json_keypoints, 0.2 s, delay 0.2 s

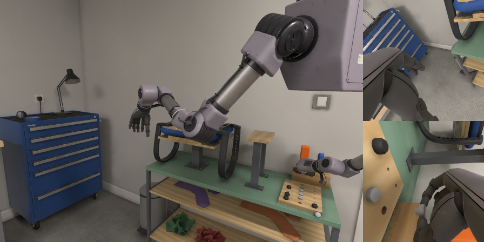R 259 -414 784, 37 -65 -66, 92 37 15, 8, tips 15 29 108, 22 59 109, 5 44 69, -12 41 61, -27 39 56. L 592 424 1038, 0 0 -100, -100 0 0, 96, tips 15 12 123, 26 -105 124, 5 -106 125, -16 -106 122, -40 -102 103. Base. Camera -336 730 1263, 86 -48 -17, -49 -87 2
{"right": {"points": [214.8, -335.7, 862.9, 246.5, -419.4, 781.8, 272.0, -409.0, 785.8], "thumb": [15.1, 28.6, 108.3], "index": [22.0, 59.3, 109.5], "middle": [5.0, 43.6, 69.2], "ring": [-11.5, 41.2, 61.2], "little": [-27.3, 38.5, 55.8]}, "left": {"points": [592.0, 424.5, 1157.7, 534.1, 424.4, 1037.6, 650.1, 424.5, 1037.7], "thumb": [15.0, 12.0, 123.1], "index": [25.9, -105.4, 124.4], "middle": [5.0, -106.2, 125.3], "ring": [-16.1, -106.4, 121.7], "little": [-39.7, -102.0, 103.2]}, "base": [0.0, 0.0, 0.000]}

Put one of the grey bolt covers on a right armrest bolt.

{"right": {"points": [242.6, -329.1, 953.1, 278.0, -413.5, 874.4, 301.1, -404.0, 878.7], "thumb": [15.4, 30.5, 107.7], "index": [22.1, 57.7, 108.9], "middle": [5.0, 43.5, 69.8], "ring": [-11.4, 41.3, 61.1], "little": [-27.1, 38.1, 56.1]}, "left": {"points": [592.1, 424.2, 1157.7, 534.2, 424.2, 1037.6, 650.2, 424.3, 1037.7]}, "base": [0.1, 0.3, 0.000]}
